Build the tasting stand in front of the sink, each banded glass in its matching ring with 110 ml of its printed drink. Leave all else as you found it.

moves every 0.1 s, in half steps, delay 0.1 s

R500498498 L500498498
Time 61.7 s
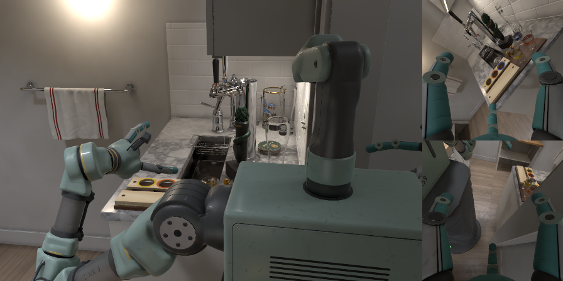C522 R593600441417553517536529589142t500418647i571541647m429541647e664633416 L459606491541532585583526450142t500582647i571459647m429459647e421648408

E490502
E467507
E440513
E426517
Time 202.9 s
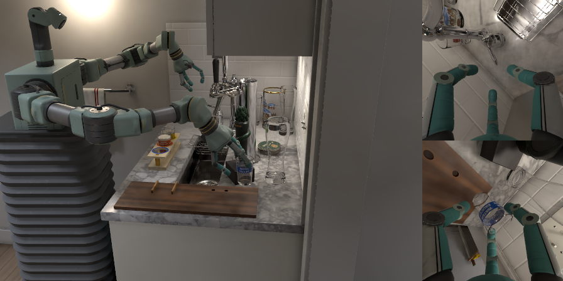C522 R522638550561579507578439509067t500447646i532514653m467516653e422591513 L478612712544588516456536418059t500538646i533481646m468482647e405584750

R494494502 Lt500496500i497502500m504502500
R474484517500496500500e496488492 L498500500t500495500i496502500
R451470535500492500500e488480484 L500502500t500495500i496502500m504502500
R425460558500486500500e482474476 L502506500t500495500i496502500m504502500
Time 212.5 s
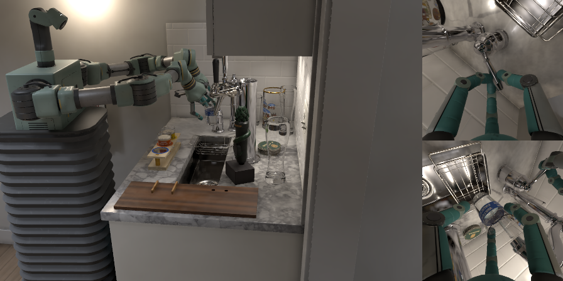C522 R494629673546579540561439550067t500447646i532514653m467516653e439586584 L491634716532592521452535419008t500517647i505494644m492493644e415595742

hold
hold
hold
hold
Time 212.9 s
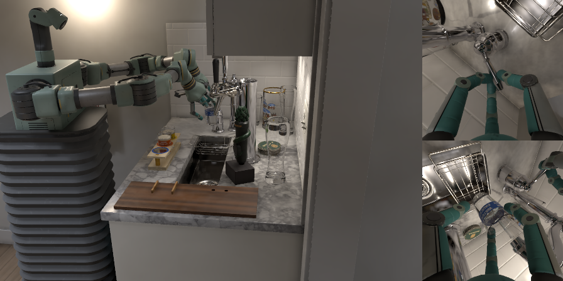C522 R494629673546579540561439550067t500447646i532514653m467516653e439586584 L491634716532592521452535419008t500517647i505494644m492493644e415595742

hold
hold
hold
hold
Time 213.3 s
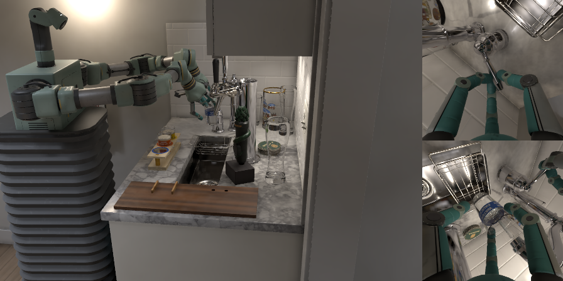C522 R494629673546579540561439550067t500447646i532514653m467516653e439586584 L491634716532592521452535419008t500517647i505494644m492493644e415594742

hold
hold
hold
hold
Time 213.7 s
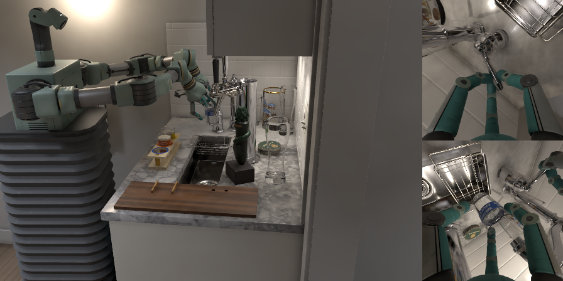C522 R494629673546579540561439550067t500447646i532514653m467516653e439586584 L491634716532592521452535419008t500517647i505494644m492493644e415594742

hold
Lt500468479i493522489m510523486
hold
hold
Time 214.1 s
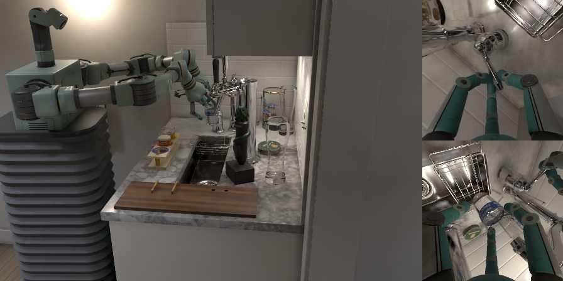C522 R494629673546579540561439550067t500447646i532514653m467516653e439586584 L491634716532592521452535419008t500517647i505494644m492493644e415594742

hold
hold
hold
hold
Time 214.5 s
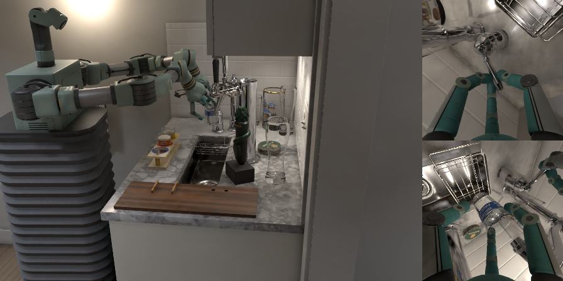C522 R494629673546579540561439550067t500447646i532514653m467516653e439586584 L491634716532592521452535419008t500517647i505494644m492493644e415594742

L494498498500500496500
L490506500494498484500
L486514500487498470500
L486520502485500466500
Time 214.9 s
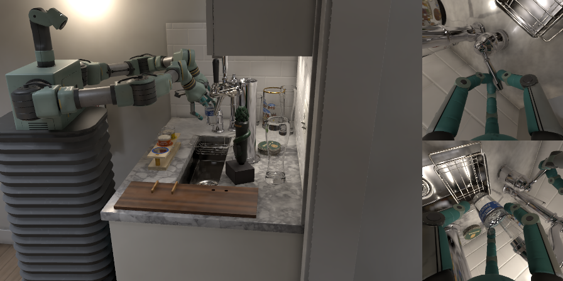C522 R494629673546579540561439550067t500447646i532514653m467516653e439586584 L491634716533592521453535419008t500517647i505494644m492493644e414595743

L486518502487500468500
hold
L492506500496500490500
hold
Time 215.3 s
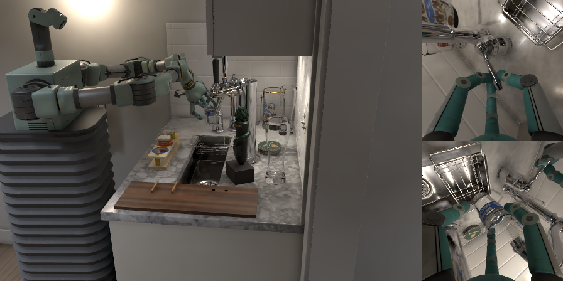C522 R494629673546579540561439550067t500447646i532514653m467516653e439586584 L490636717550586514460537416008t500517646i506494644m493493644e406600749

hold
L496504500500500500500
Lt500468478m509523487
hold
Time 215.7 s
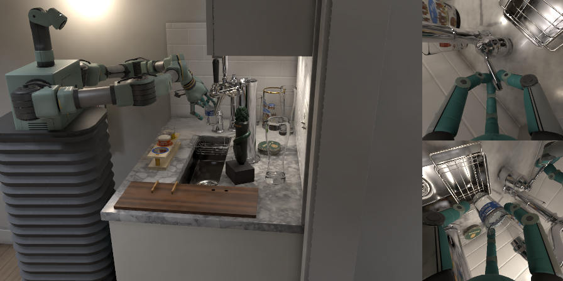C522 R494629673546579540561439550067t500447646i532514653m467516653e439586584 L490636716551585513460537416007t500517646i506494644m493493644e405601750

L496496498
hold
hold
hold
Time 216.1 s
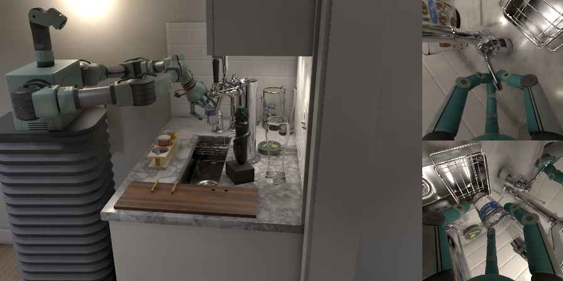C522 R494629673546579540561439550067t500447646i532514653m467516653e439586584 L490636716551585513460537416008t500517646i506494644m493493644e405600750

L496496498
hold
hold
hold
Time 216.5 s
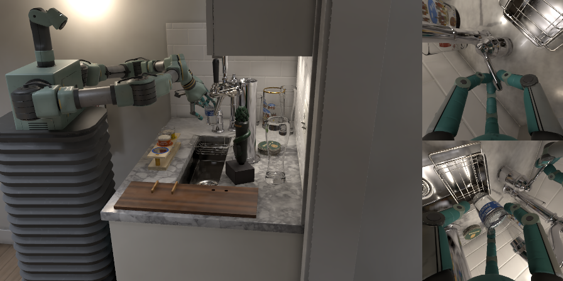C522 R494629673546579540561439550067t500447646i532514653m467516653e439586584 L490636716551585513460537416008t500517646i506494644m493493644e405600750

Lt500476486i490513492m510513492
L496502498t500493497i498505498m502505498
L496506500t500501500i501500500m499500500
Lt500502500i502499500m498500500
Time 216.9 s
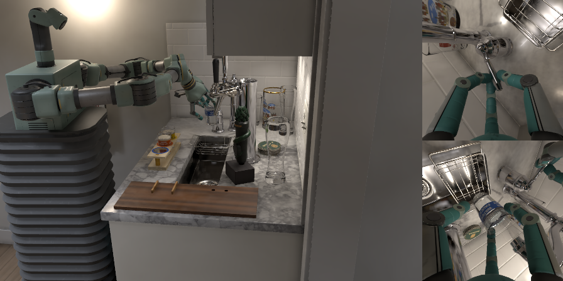C522 R494629673546579540561439550067t500447646i532514653m467516653e439586584 L490636716551585513460537416009t500518646i506493645m493492644e405600750

L496506500t500503500i503499500m497499500
Lt500504500i504499500m494499500
Lt500511500i516493501m486494501
Lt500507500i520493501m487495502
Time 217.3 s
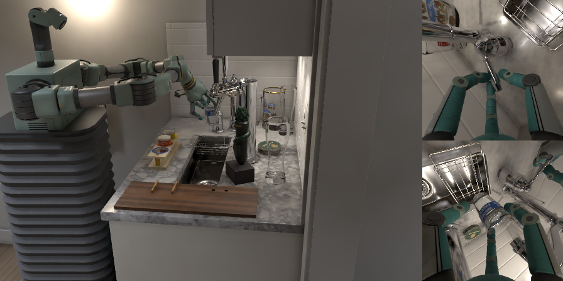C522 R494629673546579540561439550067t500447646i532514653m467516653e439586584 L490637717551585513460537416016t500522647i509491645m490491644e404601750

Lt500504500i515494501m490496502
Li505498501m495498501
R494494496 Lm497499501
R486494488500502498500 Li498501500
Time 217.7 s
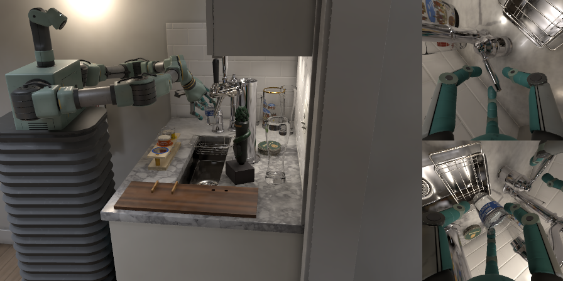C522 R494629673546579540561439550067t500447646i532514653m467516653e439586584 L490637717551585513460537416042t500529647i527484646m477486646e404601750

R476494478
R463494465500504500500 Lm499500500
R453492455500506500500 L494492496
R443490443500508500500 L486472492502500502500
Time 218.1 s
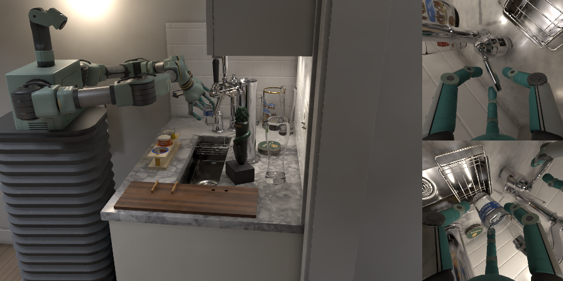C522 R493629671547579540561438550067t500447646i532514653m467516653e439585581 L490637717551585513460537416042t500529647i525485646m476485647e404601750

R435488437500510500500 L476450488502500504500
R428488427500510500500 L466420485504500508500
R426486422500510500500 L458402481504500510500
R424486418500510500500 L456396481504500512500
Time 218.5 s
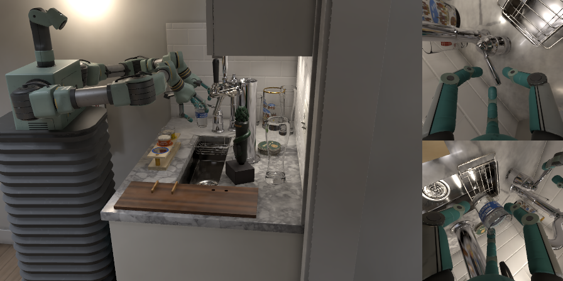C522 R483628662549579537563438546067t500447646i532514653m467515653e440581570 L488632716549586514459537416042t500529647i525485646m475485647e405598750

R426484415500510500500 L458406481504500510500
R426484415500510502500 L470436487
R426486415500510502500
R426486415500512502500
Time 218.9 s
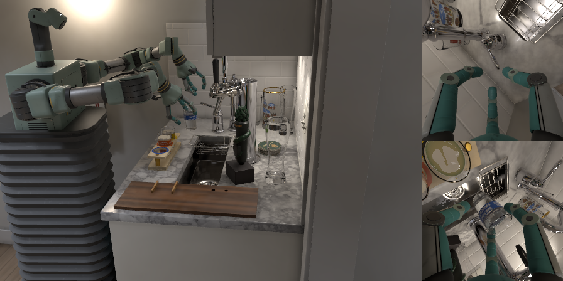C522 R471626648551578535566438543067t500447646i532514653m467515653e439576558 L481617713545588516457537417042t500529647i525485646m475485647e406588749

R426486415500512500500
R426486415500512500500
R426484415500510500500
R424484416500510500500
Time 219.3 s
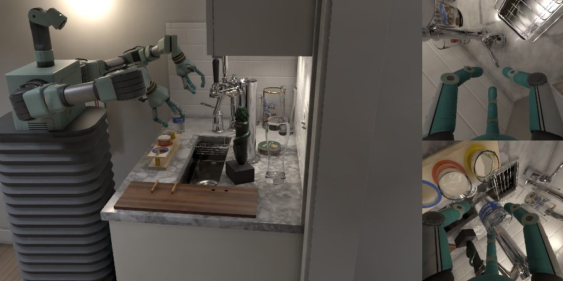C522 R460624635553578532569438538067t500447646i532514653m467515653e436570547 L481616713544588516457536417042t500529647i525485646m475485647e406587749

R426486417500510500500
R430496421498510502500
R439508431498510502500
R455528451
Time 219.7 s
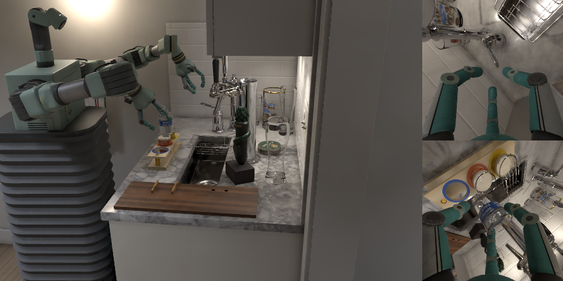C522 R449623622555578529571438534067t500447646i532514653m467515653e431564538 L481616713544588516457536417042t500529647i525485646m475485647e406587749

R473544471500504500500 L498496498
R488550486
R496544494
R496528496
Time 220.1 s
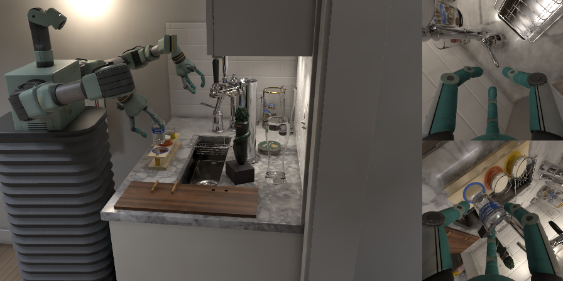C522 R443629616555579527572439532067t500447646i532514653m467515653e431566535 L481616713544588516457536417042t500529647i525485646m475485647e406587749

hold
hold
hold
hold
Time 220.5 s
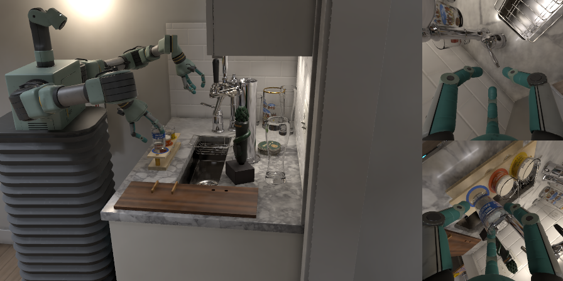C522 R443633616555579527572439532067t500447646i532514653m467515653e432570535 L481616713544588516457536417042t500529647i525485646m475485647e406587749

hold
hold
hold
hold
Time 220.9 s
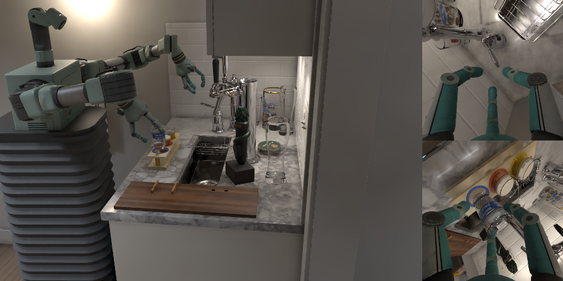C522 R443633616555579527572439532067t500447646i532514653m467515653e432570535 L481616713544588516457536417042t500529647i525485646m475485647e406587749

R498506500
R498516500
R500528500
R498534498
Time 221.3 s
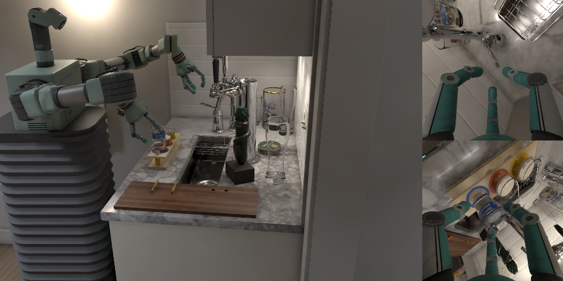C522 R443634616555579527572439532067t500447646i532514653m467515653e432571536 L481616713544588516457536417042t500529647i525485646m475485647e406587749

R498540498
R496544498
R496542498
R496538498
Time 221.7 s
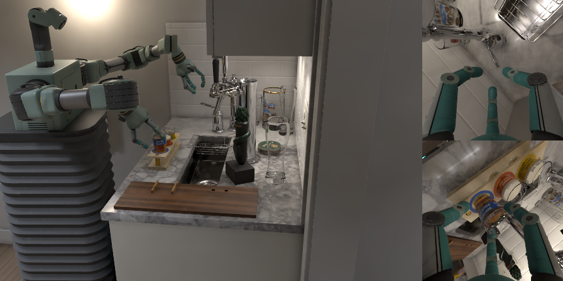C522 R444640616555579527572439532067t500447646i532514653m467515653e434577536 L481616713544588516457536417042t500529647i525485646m475485647e406587749

R496530498
R496522498
R498512500
hold
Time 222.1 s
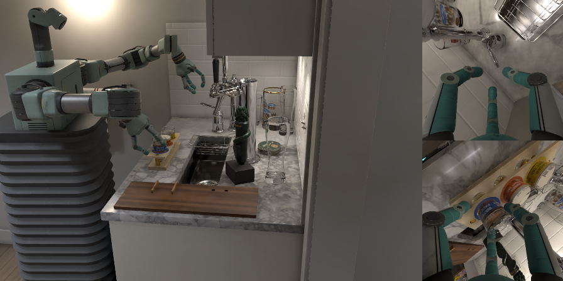C522 R444646616555579527572439532067t500447646i532514653m467515653e434583536 L481616713544588516457536417042t500529647i525485646m475485647e406587749

R496500498
hold
hold
hold
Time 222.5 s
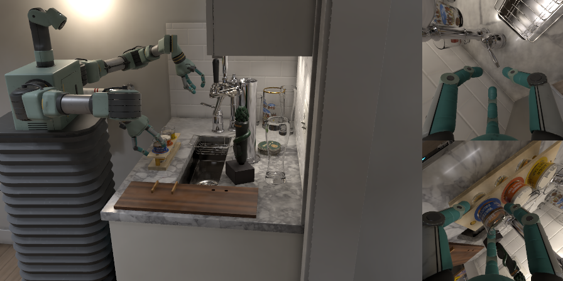C522 R444647616556579527572438532067t500447646i532514653m467516653e435584537 L481616713544588516457536417042t500529647i525485646m475485647e406587749

hold
hold
hold
hold
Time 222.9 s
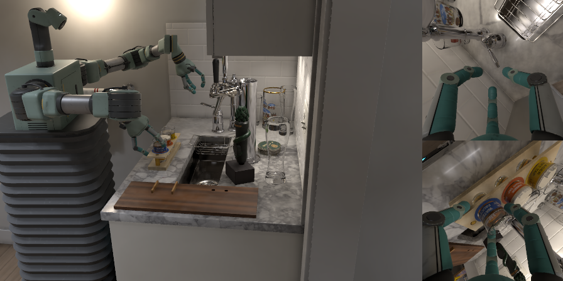C522 R444647616555579527572438532067t500447646i532514653m467516653e435584536 L481616713544588516457536417042t500529647i525485646m475485647e406587749

Ri489498498m511498498
R498500498i496499500m504499500
Rt500499500i501500500m499500500
Rt500498500i502501500m499501500
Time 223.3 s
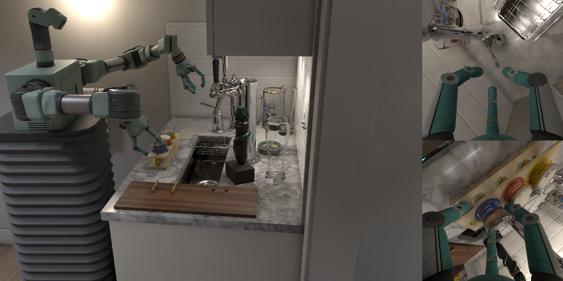C522 R444647616555579527572438532068t500447646i532515653m466516653e435584536 L481616713544588516457536417042t500529647i525485646m475485647e406587749

Rt500496500i502502499m498502499
R498492498t500495500i503502499m497502499
R496470496t500489500i507506496m493505496
R496442494500502502500t500486500i514511494m486510494
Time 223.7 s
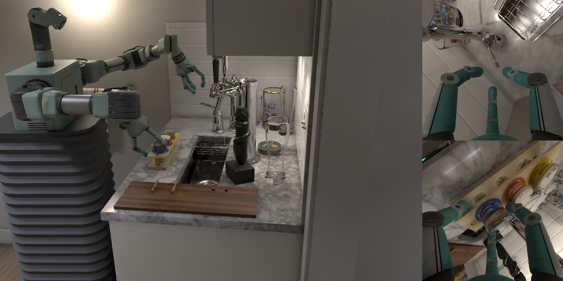C522 R444647616555579527572439532074t500443646i535516652m464518652e434584536 L481616713544588516457536417042t500529647i525485646m475485647e406587749

R506414486498504504500t500491500i513510495m488509495
R520398476496506508500t500498500i508506497m494506497 L496496498
R539398457494510510500t500504500i502502499m499502499e459420443
R553408437494510514500t500506500i499501500m501500500
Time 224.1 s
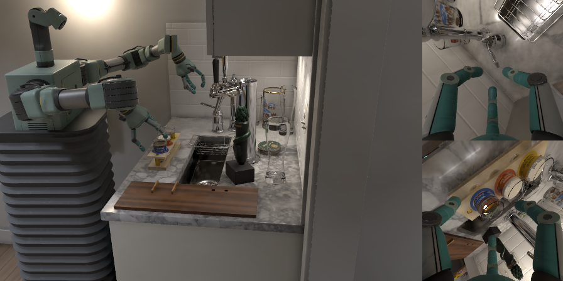C522 R445637614554580525574440532103t500431647i547526647m452527647e432573534 L481616713544588516457536417042t500529647i525485646m475485647e406587749

R562424421494512514500t500506500m501499500
R566436409494512514500t500506500i499500500
R566446405494512514500t500506500
R564450407494510512500t500507500m501500500
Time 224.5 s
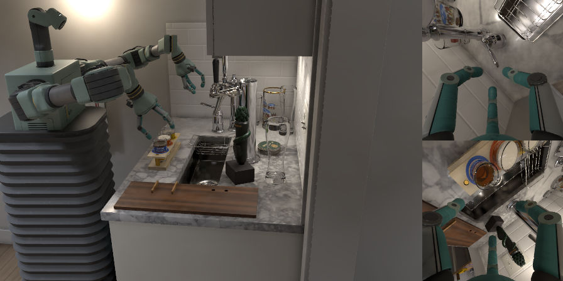C522 R454624603549585519580447529097t500438647i547527647m453527647e424564522 L481616713544588516457536417042t500529647i525485646m475485647e406587749

R558456417494508512500t500507500
R549462429496508508500
R531474453t500502500
R515486474498504502500
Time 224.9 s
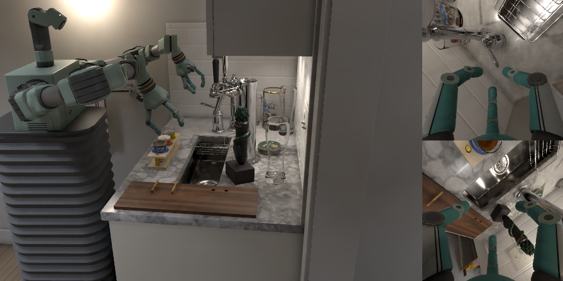C522 R464617589544589514585454526091t500446647i547527647m454527647e417563514 L481616713544588516457536417042t500529647i525485646m475485647e406587749

hold
hold
hold
hold
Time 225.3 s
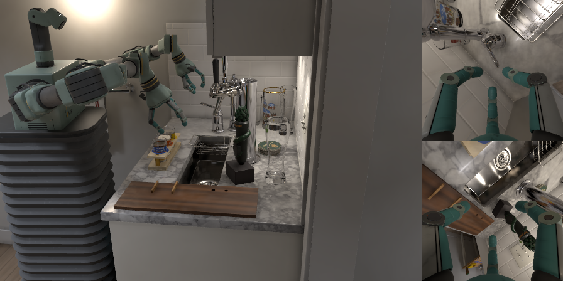C522 R466615586543589513586455525091t500447647i547527647m454527647e416562512 L481616713544588516457536417042t500529647i525485646m475485647e406587749

hold
hold
R498498500
hold
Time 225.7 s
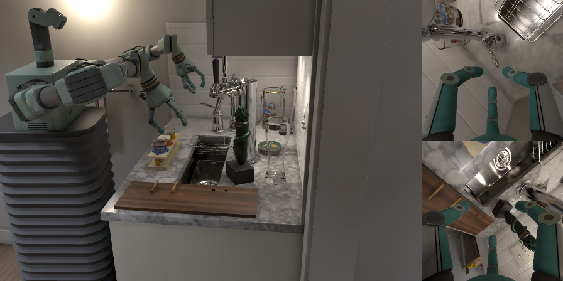C522 R466615586543589513586455525091t500447647i547527647m454527647e416562513 L481616713544588516457536417042t500529647i525485646m475485647e406587749

hold
hold
hold
hold
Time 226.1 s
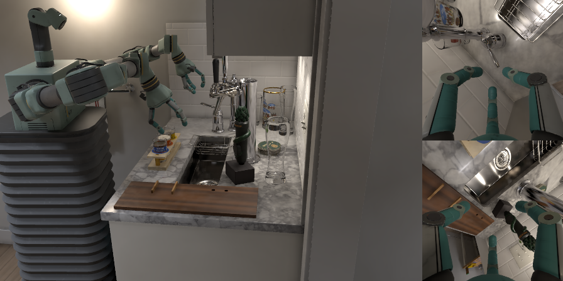C522 R466615586543589513586455525091t500447647i547527647m454527647e416562513 L481616713544588516457536417042t500529647i525485646m475485647e406587749

hold
hold
hold
hold
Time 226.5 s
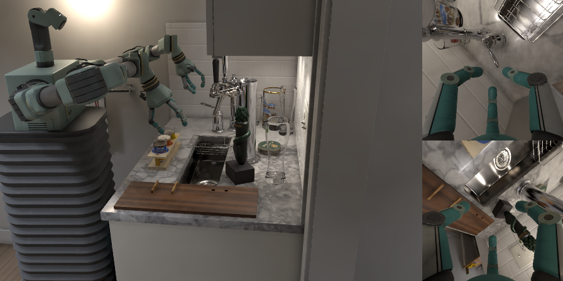C522 R466615586543589513586455525091t500447647i547527647m454527647e416562513 L481616713544588516457536417042t500529647i525485646m475485647e406587749

hold
hold
hold
hold
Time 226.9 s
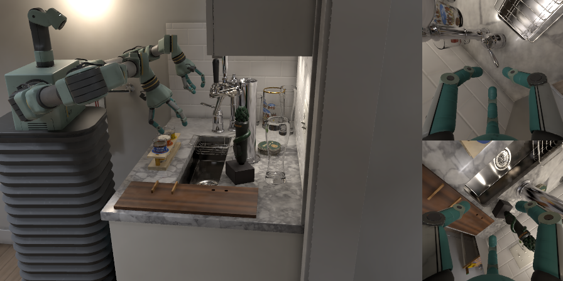C522 R466615586543589513586455525091t500447647i547527647m454527647e416562513 L481616713544588516457536417042t500529647i525485646m475485647e406587749

hold
hold
hold
hold
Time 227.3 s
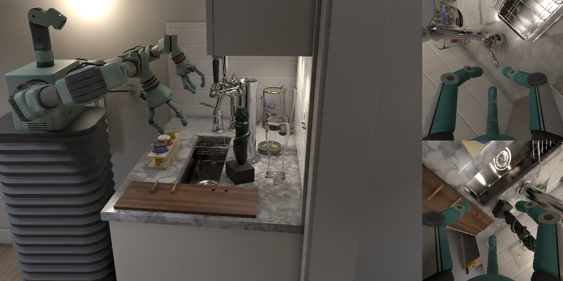C522 R466615586543589513586455525091t500447647i547527647m454527647e416562513 L481616713544588516457536417042t500529647i525485646m475485647e406587749

done
